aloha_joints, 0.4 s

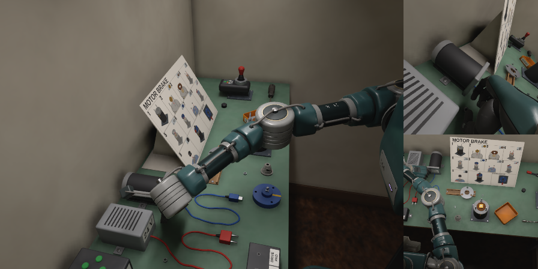R joints 85 -18 -99 37 60 -100 135, 649 117 29, 18 4 -98, 22 -97 0, 11, tips 18 28 106, 18 65 107, 6 43 74, -10 40 66, -21 39 60. Torso joints 616. Base. Camera 387 578 682, 23 -77 -59, -96 -26 -4
[1.483, -0.318, -1.733, 0.639, 1.041, -1.751, 2.358, 0.11, 0.018, 0.028, 0.106, 0.018, 0.065, 0.107, 0.006, 0.043, 0.074, -0.010, 0.040, 0.066, -0.021, 0.039, 0.060, 0.616, 0.000, 0.000, 0.000]

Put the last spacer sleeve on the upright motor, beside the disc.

[1.457, -0.324, -1.735, 0.619, 1.030, -1.727, 2.359, 0.12, 0.018, 0.028, 0.106, 0.018, 0.065, 0.107, 0.006, 0.043, 0.074, -0.010, 0.041, 0.065, -0.021, 0.039, 0.060, 0.616, 0.000, 0.000, 0.000]
